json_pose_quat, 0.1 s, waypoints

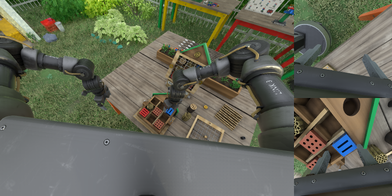R 405 -122 119, -6 -2 -100, 50 -86 -1, 72. L 390 325 160, 0 -1 -100, 100 7 0, 110. Base. Camera 115 8 777, 48 6 -88, 12 -99 0
{"right": {"position": [0.405, -0.122, 0.119], "rotation": [0.002, 0.965, 0.260, -0.032], "gripper": 0.072}, "left": {"position": [0.390, 0.325, 0.160], "rotation": [0.002, 0.683, 0.730, -0.002], "gripper": 0.110}, "base": [0.000, 0.000, 0.000]}

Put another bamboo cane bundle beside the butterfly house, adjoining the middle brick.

{"right": {"position": [0.397, -0.176, 0.120], "rotation": [0.002, 0.963, 0.267, -0.032]}, "left": {"rotation": [-0.001, 0.679, 0.734, -0.001]}}
